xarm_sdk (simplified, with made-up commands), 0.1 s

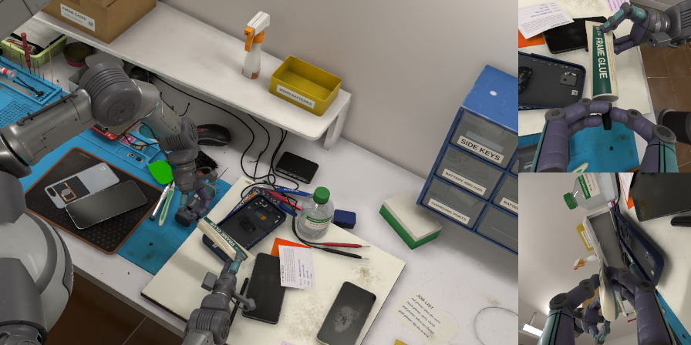R 452 85 93, 57 82 -5, -25 11 -96, 4, tips 0 -8 95, 8 6 96, -8 9 97. L 399 180 117, 13 -62 -77, -84 -48 25, 3, tips 0 10 85, 8 -2 84, -8 -6 84. Camera 66 -696 1295, 31 60 -74, 94 -31 13
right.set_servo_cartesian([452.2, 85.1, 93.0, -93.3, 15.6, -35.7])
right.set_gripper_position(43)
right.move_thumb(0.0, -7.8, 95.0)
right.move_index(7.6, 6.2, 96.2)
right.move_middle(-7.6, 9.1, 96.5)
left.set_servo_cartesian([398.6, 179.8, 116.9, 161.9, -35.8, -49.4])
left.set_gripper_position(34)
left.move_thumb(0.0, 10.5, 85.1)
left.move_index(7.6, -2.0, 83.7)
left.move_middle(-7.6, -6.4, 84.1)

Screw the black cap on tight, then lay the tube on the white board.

right.set_servo_cartesian([451.7, 86.3, 93.4, -93.2, 15.6, -35.6])
right.set_gripper_position(0)
right.move_thumb(0.0, 19.3, 74.5)
right.move_index(7.6, -16.6, 80.4)
right.move_middle(-7.6, -15.0, 81.4)
left.set_servo_cartesian([399.0, 179.0, 116.6, 161.9, -35.8, -49.4])
left.set_gripper_position(0)
left.move_thumb(0.0, 8.0, 83.6)
left.move_index(7.6, -1.3, 83.1)
left.move_middle(-7.6, -4.4, 83.7)
